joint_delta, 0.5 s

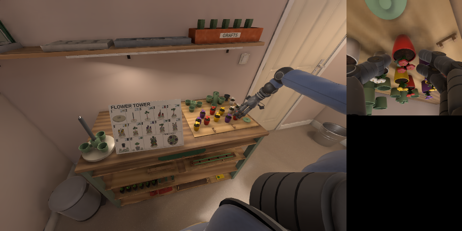R joints 118 97 -117 89 -73 19 -38, 582 -803 69, 33 34 -88, -56 82 10, 48, tips 0 -36 177, 15 35 178, -15 35 178. Torso joints 600. Base. Head -25 39. Camera 131 -46 647, 70 -32 -63, -42 -91 -1

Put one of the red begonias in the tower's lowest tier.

R497500496501507498500495t500503500i500496500m500496500 T501 B500500500 E501500
